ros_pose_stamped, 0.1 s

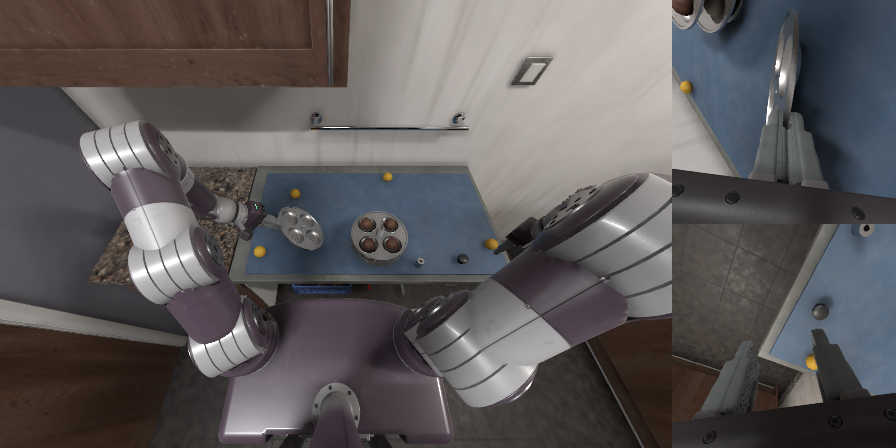R 242 -440 1133, 5 -7 -100, 81 59 0, 50. L 417 199 1018, 23 -64 -74, -26 69 -68, 5. Base. Head 0 57. Camera 11 0 1653, 54 0 -84, 0 -100 0
right_pose: {position: {x: 0.2422, y: -0.4401, z: 1.1329}, orientation: {x: 0.452, y: 0.891, z: -0.021, w: 0.039}}
right_gripper: {position: 0.0498}
left_pose: {position: {x: 0.4172, y: 0.1988, z: 1.0183}, orientation: {x: -0.166, y: 0.917, z: -0.358, w: 0.059}}
left_gripper: {position: 0.0049}
base: {forward: 0.0000, left: 0.0000, turn_left: 0.000}
head: {pan: 0.002, tilt: 1.002}

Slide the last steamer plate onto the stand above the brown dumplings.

right_pose: {position: {x: 0.2421, y: -0.4396, z: 1.1332}, orientation: {x: 0.452, y: 0.891, z: -0.021, w: 0.040}}
left_pose: {position: {x: 0.4175, y: 0.1983, z: 1.0442}, orientation: {x: -0.170, y: 0.932, z: -0.315, w: 0.050}}
left_gripper: {position: 0.0000}
head: {pan: 0.005, tilt: 1.002}
